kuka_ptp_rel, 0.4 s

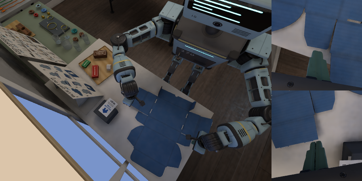R joints 116 38 -85 86 88 -94 -43, 576 -223 121, -1 -1 -100, 100 2 -1, 0. L joints 107 36 -81 80 80 -88 -47, 599 233 54, 1 -2 -100, -100 0 -1, 0. Torso joints 375. Base. Camera 789 -59 915, -34 -21 -92, -50 87 -1

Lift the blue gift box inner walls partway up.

R: PTP_REL {A1 -2.56, A2 11.65, A3 -2.21, A4 15.09, A5 -1.14, A6 3.53, A7 2.98}
R: GRIP(5.0)
L: PTP_REL {A1 0.20, A2 0.00, A3 0.09, A4 -0.06, A5 0.08, A6 -0.14, A7 -0.08}
L: GRIP(0.3)
SET_torso({t1 -1.6})
